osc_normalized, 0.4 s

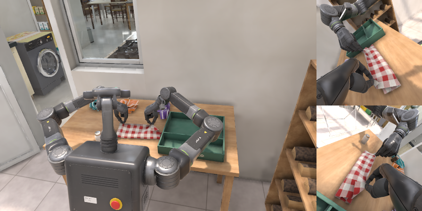R 550 -51 832, 0 0 -100, -4 100 0, 0, tips 16 42 123, 17 56 124, 6 45 63, -10 43 56, -22 42 51. L 539 127 832, 0 0 -100, -7 100 0, 0, tips 16 -39 123, 17 -53 124, 7 -45 63, -10 -43 56, -22 -42 51. Base. Camera -451 -347 1605, 82 21 -53, 20 -98 -6

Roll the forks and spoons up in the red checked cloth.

[0.062, -0.003, -0.120, 0.000, 0.000, 0.000, 1.00, 0.000, 0.000, 0.000, 0.000, 0.000, 0.000, 0.000, 0.000, 0.000, 0.000, 0.000, 0.000, 0.000, 0.000, 0.000, 0.057, 0.002, -0.123, 0.000, 0.000, 0.000, 1.00, 0.000, 0.000, 0.000, 0.000, 0.000, 0.000, 0.000, 0.000, 0.000, 0.000, 0.000, 0.000, 0.000, 0.000, 0.000, 0.000, 0.000, 0.000]
